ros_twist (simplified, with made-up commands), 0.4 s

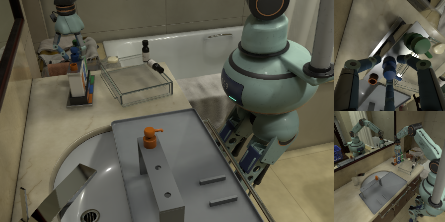R 562 -241 933, -1 0 -100, -100 2 1, 40, tips 0 -29 146, 25 13 146, -24 15 146. Base. Camera 604 863 1413, -27 -78 -57, -94 33 -1

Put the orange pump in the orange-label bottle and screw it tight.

twist: {linear: {x: -0.003, y: 0.019, z: 0.099}, angular: {x: 0.00, y: 0.00, z: 0.05}}
gripper: {position: 0.072}
thumb: {thumb_x: 0.000, thumb_y: -0.036, thumb_z: 0.001}
index: {index_x: 0.031, index_y: 0.021, index_z: 0.000}
middle: {middle_x: -0.033, middle_y: 0.017, middle_z: 0.000}
cmd_vel: {linear: {x: 0.000, y: 0.000}, angular: {z: 0.000}}
